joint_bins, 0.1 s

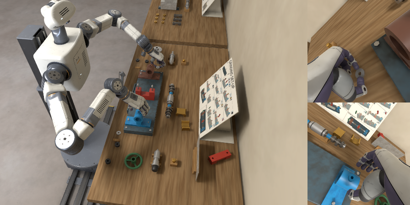R joints 65 59 -55 130 -123 88 -117, 487 -203 154, -1 8 -100, 100 1 -1, 59, tips 15 10 125, 21 84 125, 4 84 126, -12 84 121, -28 86 109. L joints 57 72 -71 116 46 -58 53, 527 322 18, 0 0 -100, -100 0 0, 10, tips 18 -29 107, 18 -63 108, 6 -45 63, -10 -42 56, -22 -41 51. Torso joints 638. Base. Camera 689 -1043 1145, -9 67 -74, 99 14 0

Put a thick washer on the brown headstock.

128 128 128 128 128 128 128 156 128 128 128 128 128 128 128 128 128 128 128 128 128 128 128 133 127 132 135 130 114 137 0 128 128 128 128 128 128 128 128 128 128 128 128 128 128 128 128 128 128 128
